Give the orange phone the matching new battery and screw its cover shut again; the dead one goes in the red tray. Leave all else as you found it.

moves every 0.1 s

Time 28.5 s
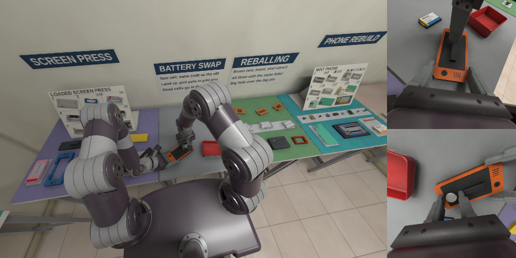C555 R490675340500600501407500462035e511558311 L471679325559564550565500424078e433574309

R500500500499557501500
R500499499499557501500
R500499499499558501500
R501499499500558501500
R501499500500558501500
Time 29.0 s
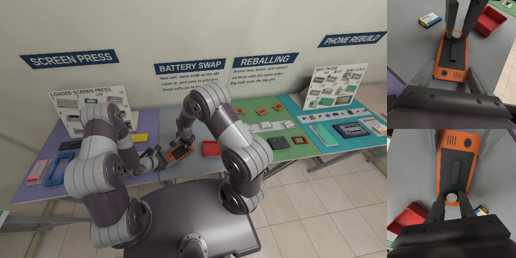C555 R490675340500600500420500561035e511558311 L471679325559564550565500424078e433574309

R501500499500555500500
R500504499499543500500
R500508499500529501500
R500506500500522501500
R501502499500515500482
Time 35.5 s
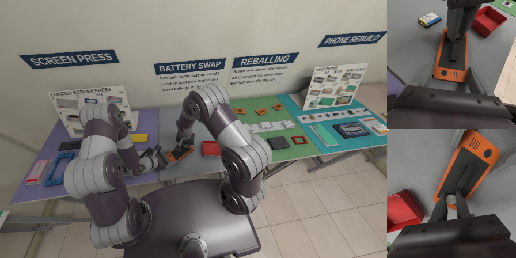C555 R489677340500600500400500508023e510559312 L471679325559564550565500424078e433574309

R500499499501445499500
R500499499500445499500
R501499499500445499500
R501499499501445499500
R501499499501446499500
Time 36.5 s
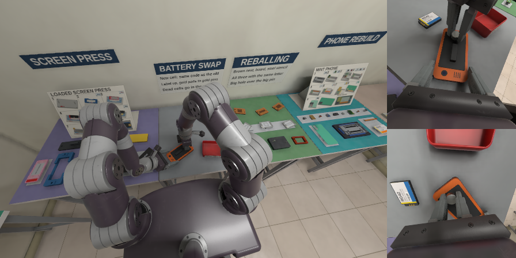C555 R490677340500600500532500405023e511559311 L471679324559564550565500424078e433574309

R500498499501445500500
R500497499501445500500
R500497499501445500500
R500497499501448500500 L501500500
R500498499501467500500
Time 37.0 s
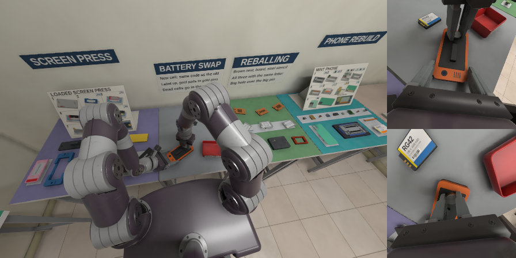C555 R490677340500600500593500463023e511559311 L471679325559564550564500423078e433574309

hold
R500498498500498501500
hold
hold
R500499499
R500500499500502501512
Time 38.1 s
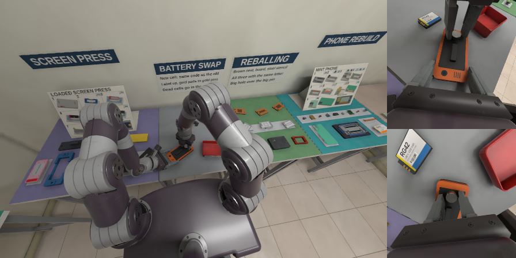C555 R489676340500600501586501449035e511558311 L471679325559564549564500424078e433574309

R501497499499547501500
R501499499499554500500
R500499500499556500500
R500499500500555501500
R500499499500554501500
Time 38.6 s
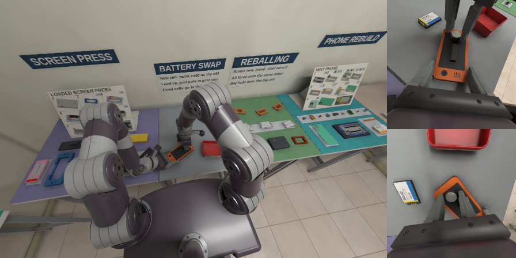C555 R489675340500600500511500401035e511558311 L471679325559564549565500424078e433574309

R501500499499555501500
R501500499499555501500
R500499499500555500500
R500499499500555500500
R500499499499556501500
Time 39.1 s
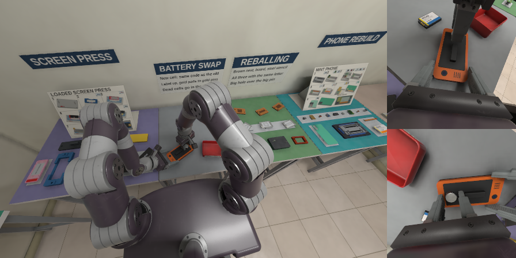C555 R489675340500600501423501436035e511558310 L471679325559564549565500424078e433574309

R501499500499555501500
R501499500500555501500
R500499499500556501500
R500499499500555501500
R500499499499555501500
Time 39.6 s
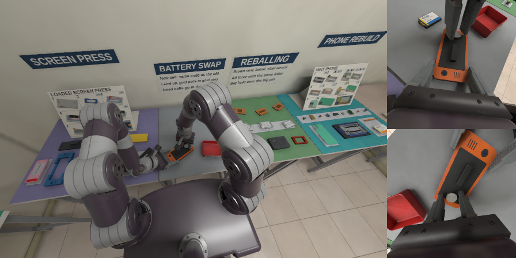C555 R490675340500600500405500530035e511558311 L471679325559564549565500424078e433574309

R500500499499555501500
R501500499500552501500
R501503499500540500500
R500507499500529500500
R500506499500522500500
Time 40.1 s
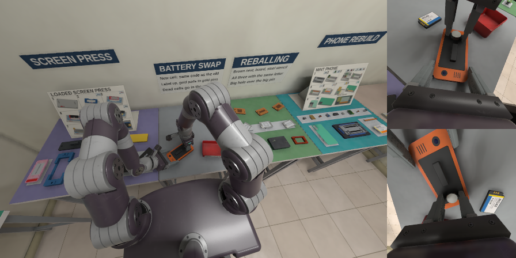C554 R490677340500600500455500590035e510559311 L471679325559564549565500424078e433574309

R500502500500515500482
R501499500500489500500
R501499499500460500500
R501499499501445500500
R501499499501441499500
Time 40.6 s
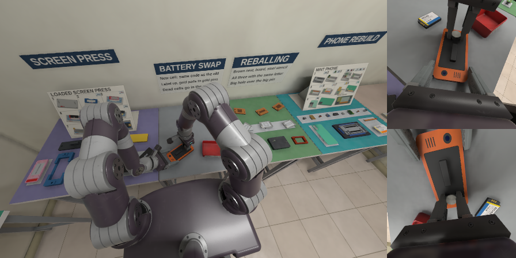C555 R489677340500600500428500569025e510559312 L471679325559564549564500423078e433574309

R501499499501442499490
R500499499501442499500
R500499499501442499500
R500499499501442499500
R500499500500442499500
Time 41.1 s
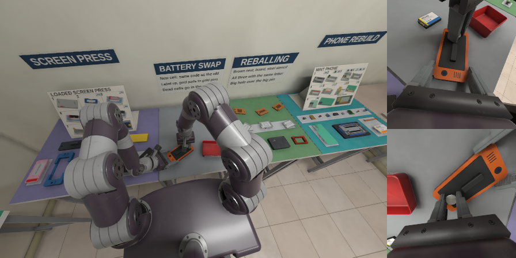C555 R490677340500600501404500472024e510559311 L471679325559564549564500424078e433574309

R500499500500442499500
R500499499500443500500
R500498499501443500500
R500498499501442499500
R500498499501442499500
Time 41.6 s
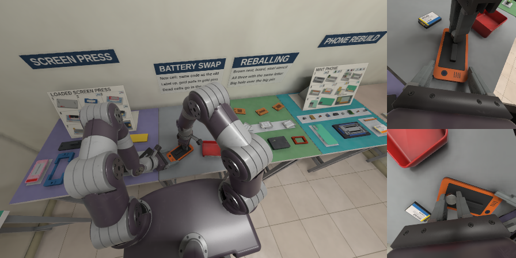C555 R490677340499600500465500406024e510559311 L471679325559564549565500424078e433574309

R500499499500442499500
R500498499500442500500
R500498499500443500500
R500498499501443499500
R501499499501441499500
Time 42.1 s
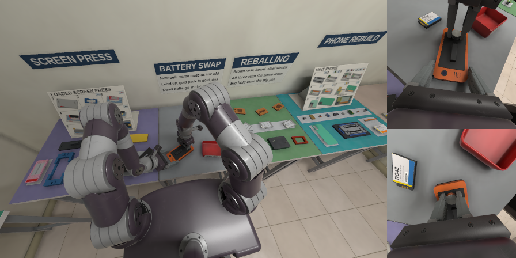C555 R489677340500600500563500422024e511559311 L471679325559564549565500424078e433574309

R501499499501445500500
R501499499500465500500
R500499499500486500500
hold
hold
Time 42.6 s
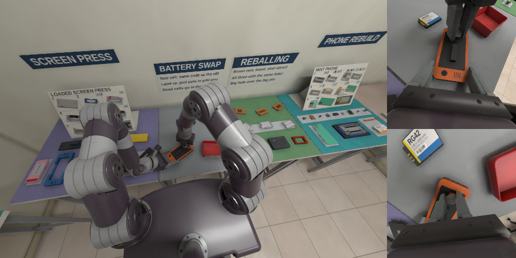C555 R489677340500600500597500474024e511559311 L471679325559564549565500424078e433574309

R501500499
R501501499500502500511
R500501499500508500500
R500499499500516500500
R500494500500520500500
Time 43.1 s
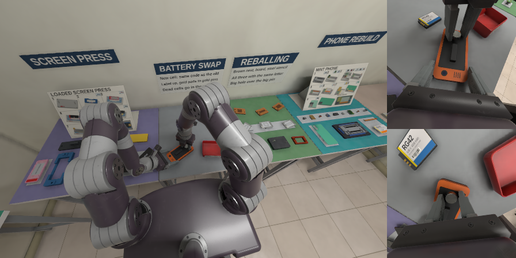C555 R490677340500600500592500460035e511559311 L471679325559564549565500424078e433574309

R501490500500523500500
R501492499500533501500
R500497499500545501500
R500499499499551501500
R500499499499553500500
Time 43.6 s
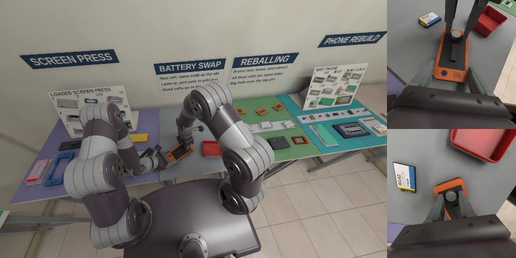C555 R490674340499600500543500410035e511557310 L471679325559564549565500424078e433574309

R501499500500554500500
R501500500500554501500
R500500499500553501500
R500499499499553501500
R500499499499552501500
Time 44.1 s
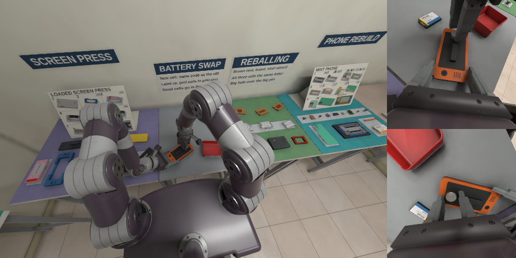C555 R490674340500600500450500413035e511557310 L471679325559564549565500424078e433574309

R501499499499553501500
R501499499500553501500
R500499499500553500500
R500500499499553500500
R500500500499553501500
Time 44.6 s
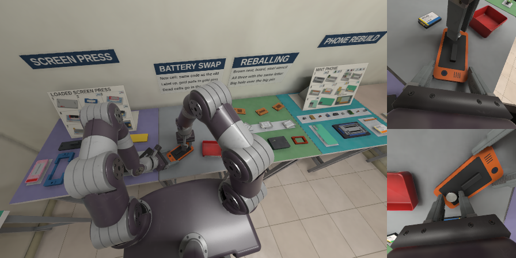C554 R490675340500600500400500491035e511558310 L471679325559564549565500424078e433574309

R501499500500553501500
R501499499500553501500
R500499499500553501500
R500499499499549501493
R498499498498532502500
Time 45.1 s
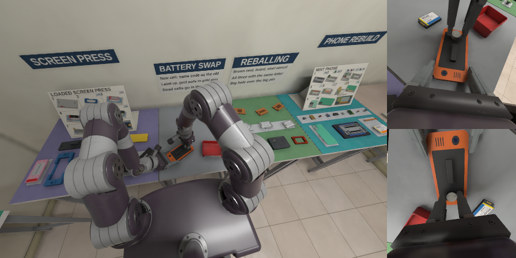C555 R489674340499600500431500573028e511557310 L471679325559564549565500424078e433574309

R497499496496513504500
R494499494493502508500
R492499492491499511500
R490498490489499514500
R490497489488500514500
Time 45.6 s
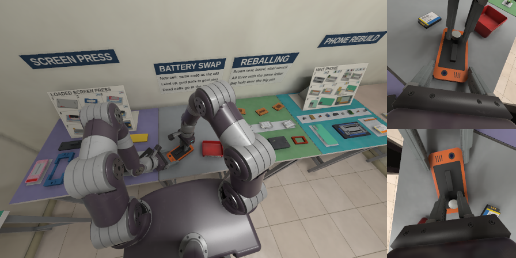C555 R485674336482597485435500576028e514559313 L471679325559564549565500424078e433574309

R489497490488500515500
R489498490489499515500
R490498491489499514500
R491500491490500512500
R494505494493500509500
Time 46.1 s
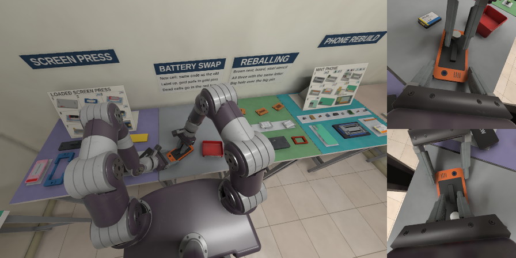C555 R480674332461586467435500576028e518564318 L471679325559564549565500424078e433574309

R497509497496500505500
R499506498
R500502499
hold
R501499499500500500472
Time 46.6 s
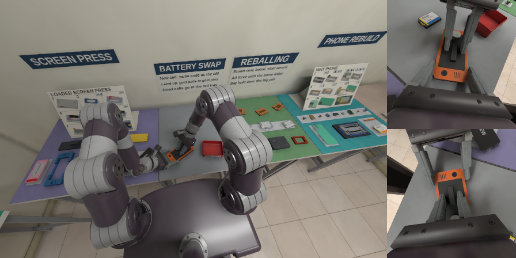C555 R479676331459584465435500576028e518567321 L471679325559564549565500424078e433574309

hold
hold
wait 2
R500498499
R500496499
R500494499
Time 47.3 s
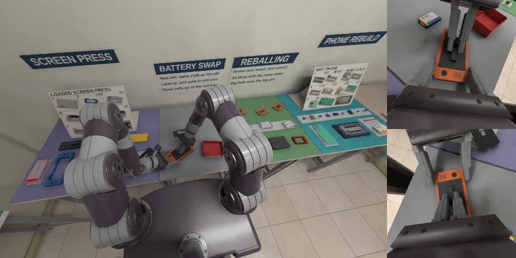C555 R479675331459584465435500576013e518567321 L471679325559564549564500424078e433574309

R501494499
hold
hold
hold
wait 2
R500490500
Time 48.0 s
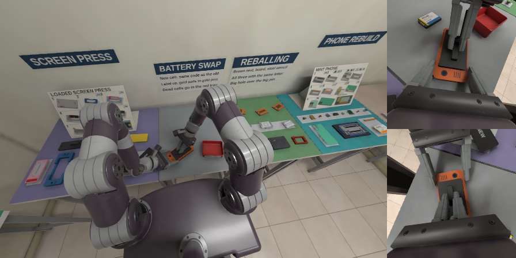C555 R480674331459584464435500576013e518566320 L471679325559564549565500424078e433574309

R498483502
R488485511
R477493522
R469501532
R466507535501501501500
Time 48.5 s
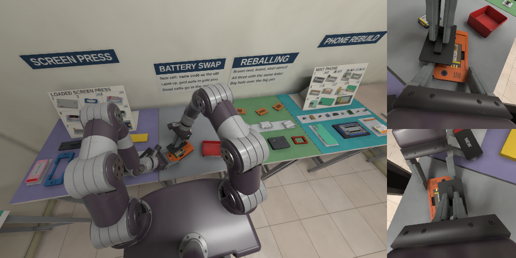C554 R471670340459584464434501575013e515567322 L471679325559564549565500424078e433574309

R471513529
R479518520
R488519511
R494517504
R500510500
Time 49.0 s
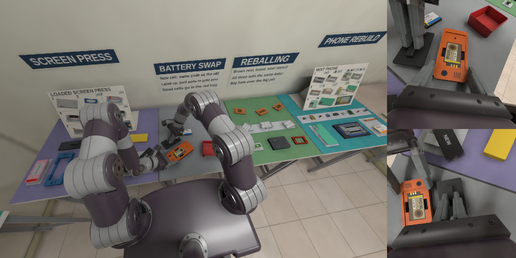C555 R462677348458584465435500576014e510578328 L471679325558564550565500424078e433574309

R501507499
R501504500
hold
hold
R500502498499500501514
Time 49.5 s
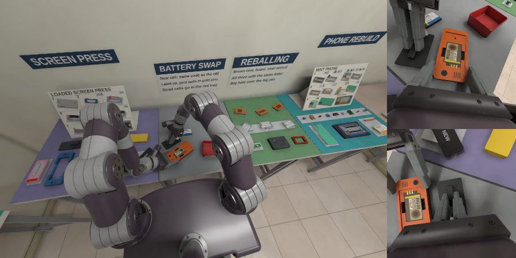C554 R462679349459585466435499576013e509579329 L471679325558564549565500424078e433574309

hold
R500501498
hold
R501497499
R501497499
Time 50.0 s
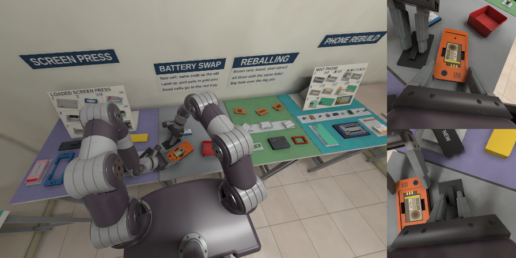C555 R462680349458584465435499576027e509579328 L471679325559564549565500424078e433574309

R501493499
R500486499
R505483492502500500540
R514485480505500500500
R522490468508500499500
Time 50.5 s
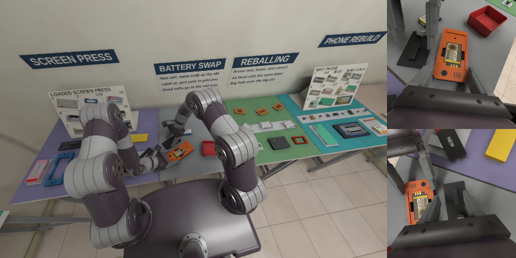C555 R464674346458585467435497576055e511571324 L471679324559564549565500424078e433574309

R527496462510500499500
R527501461510501499500
R525505464509501499500
R518510474507500499500
R510514486
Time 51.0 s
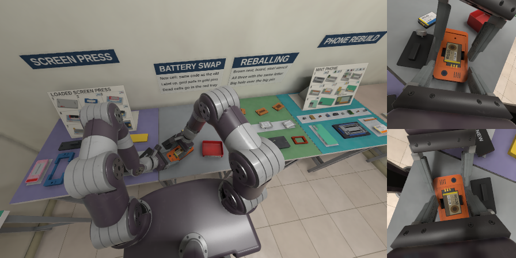C554 R477675329458589484437484576067e518561311 L471679325559564549565500424078e433574310

R503515496
R501514499
R501509499
R501505498
R501505499499500499491
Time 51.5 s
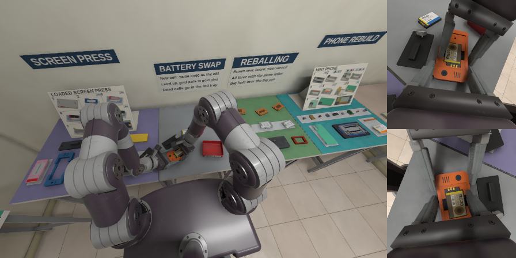C554 R478680328457589485436482575068e517565312 L471679325559564549565500424078e433574310

R500505499499500499500
hold
hold
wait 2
R500503499499500499495
R500503500500500500500
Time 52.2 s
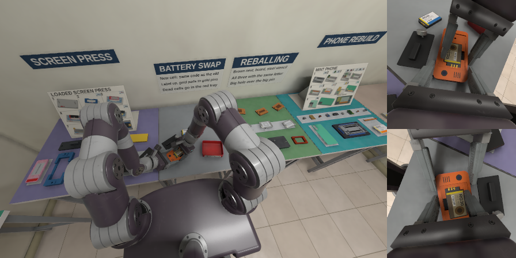C554 R478680328458589485436482575060e517565312 L471679325558564550565500424078e433574310

R500502500
R500501500501500501504
R500500500502500502500
R500499499503500502500
R500499499503500502500
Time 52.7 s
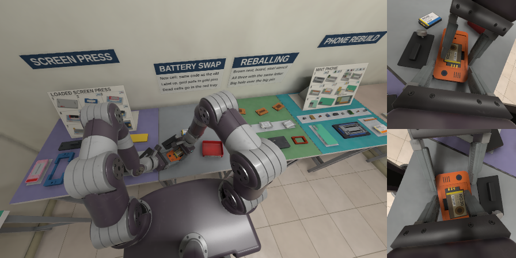C554 R478680327457589486437481575060e518565311 L471679325558564550565501424078e433574309

R500499499504500503500
R500499500504500503500
R500499499504500503500
R500499499504499503500
R500499499504499504500
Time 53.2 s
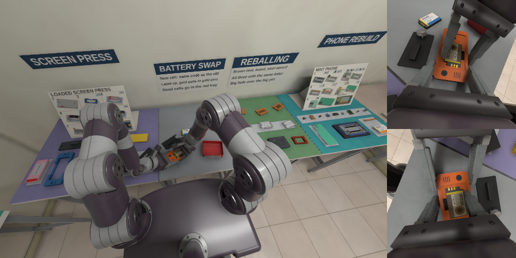C554 R478679327454588489437476574060e519565309 L471679325558564550565501424078e433574309

R500499499
R500499499503500502510
R499499500501500501503
R501501498498500498500
R499501500494500495500
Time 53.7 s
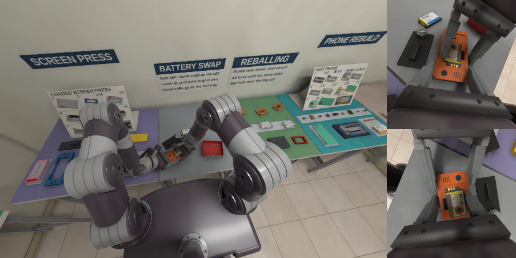C554 R478679328455588489437477574064e519565309 L471679325559564550565500424078e433574309

R499501500491500493500
R500501500493500495500
R500501500497500498495
hold
R500501499500500500494
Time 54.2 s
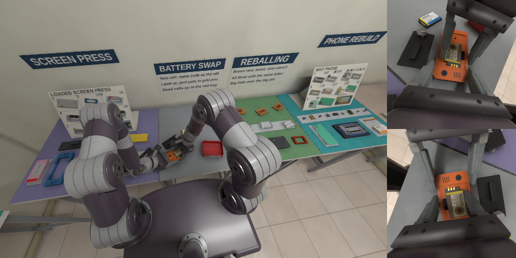C554 R478679328460590482436487576060e516564313 L471679325558564550565500424078e433574309

hold
R500501499501500501500
R500500499502500501500
R500500499503500502505
R500499499504500503500
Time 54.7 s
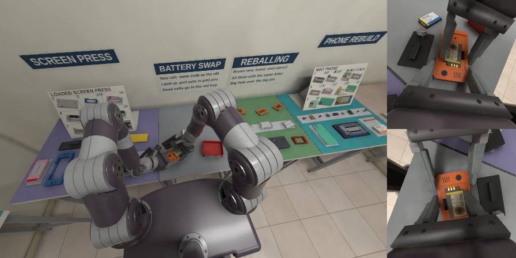C554 R478679327459590483436485576060e516564312 L471679325558564550565500424078e433574309

R500499499505499504500
R500498499506499504500
R501498499506499505500
R501498499506500505500
R501498499506500505500
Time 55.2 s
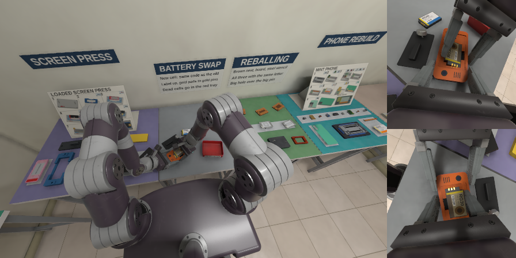C554 R478678327452587491438474574060e520564308 L471679325558564550565500424078e433574310

R501498498507499505500
R501498498507499506500
R501498498507499506500
R501498498506500505510
R500498500502500501507
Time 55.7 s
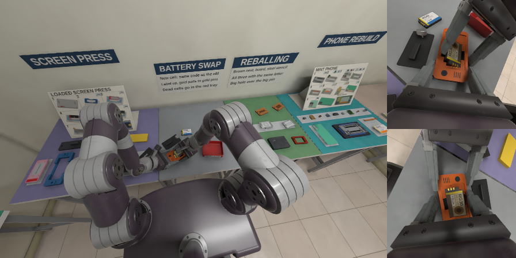C554 R478677327444583500441460570070e524566301 L471679325558564550565500424078e433574310

R499498500496500497500
R496494503491500493500
R495491506487500489500
R493492508485500488500
R492494509486500489500
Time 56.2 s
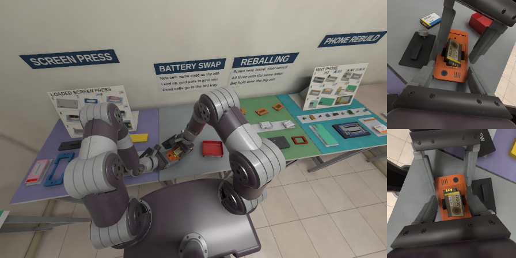C555 R476674329459590483436485575068e518561310 L471679325558564550565500424078e433574309

R494496508491500493500
R499499502497500497500
hold
hold
R503495496497500498466
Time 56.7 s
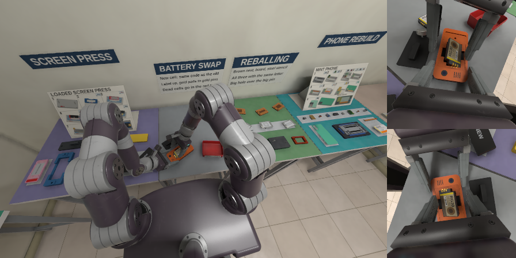C555 R475674331464590478435493576065e514561314 L471679325559564549565500424078e433574309

R505492494494500495500
R504494495495500496475
R502498498
hold
hold
R500503499
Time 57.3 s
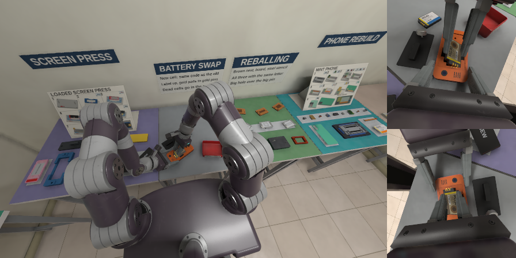C555 R476672329468591473435500576024e514560315 L471679325559564549565500424078e433574309

R500509499
R500511499
R501509499
R501505499
hold
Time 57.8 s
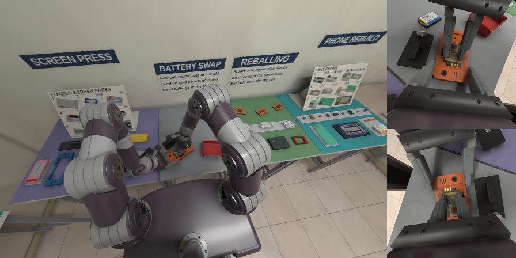C555 R476676329468591473435500576024e513563316 L471679325559564549565500424078e433574309

R500500499
hold
hold
R500499500500500500504
R500498500500500500527
hold
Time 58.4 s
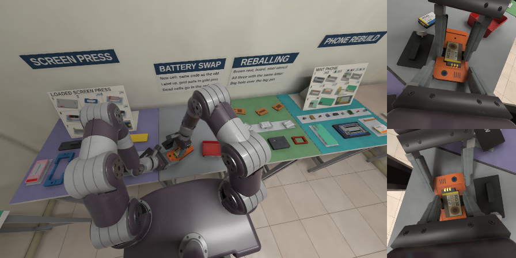C555 R476676329468591473435500576051e513563316 L471679325559564549565500424078e433574309

hold
R501502499
R501503500
R500503500 L500500500
R500502500501500500482
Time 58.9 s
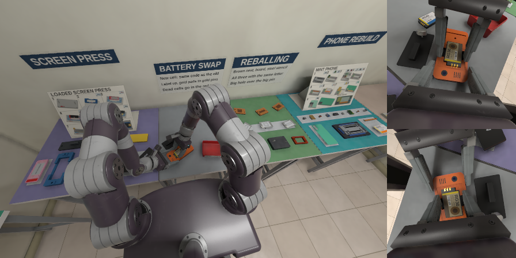C554 R476677330468591472435500576052e513564317 L471679325559564549565500424078e433574310

hold
R499501501
L500501500
R501499497 L500503500
R501498498
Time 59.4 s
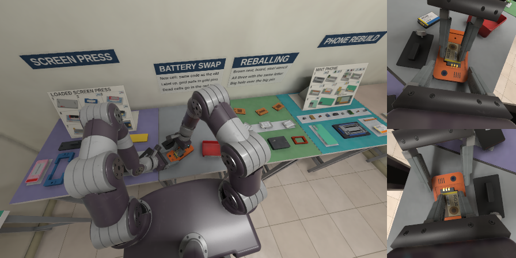C554 R476677330468591474435499576034e512564317 L471679325559564549564500423078e433574310

R501497498499500500500
R501495498
R501493498
R500491499 L500501500
R500491499 L500500500
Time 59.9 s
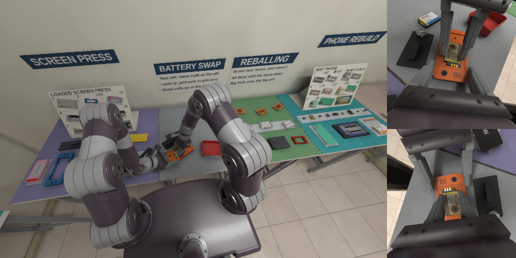C554 R476674330468591473435499576034e513562316 L471679325559564549564500423078e433574310

hold
hold
hold
hold
R500502499500500500526
R500503499
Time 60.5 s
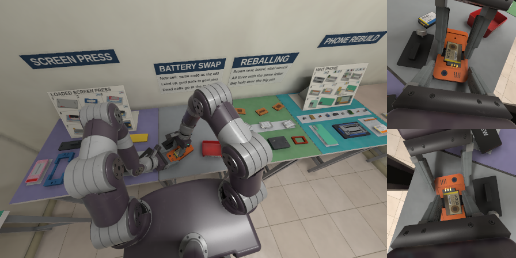C554 R476674329468591473435500576060e513561315 L471679325559564549565500424078e433574309

R501500499
R501496500
R500496500
R500498499
hold
hold
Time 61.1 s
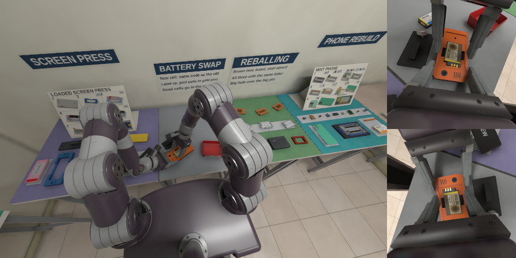C554 R476673329468591473435500576060e514561315 L471679325559564549565500424078e433574309

R501498498502500502508
R502497497505500504500
R504500495508500506500
R505505494509500508500
R505511495507500505500
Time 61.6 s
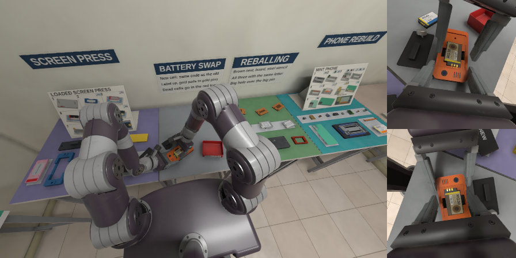C554 R477674328460590481436487575068e517560312 L471679325559564549565500424078e433574309

R503515498503500502500
R501515499
R500512500
R500506499
R500505499500500499491
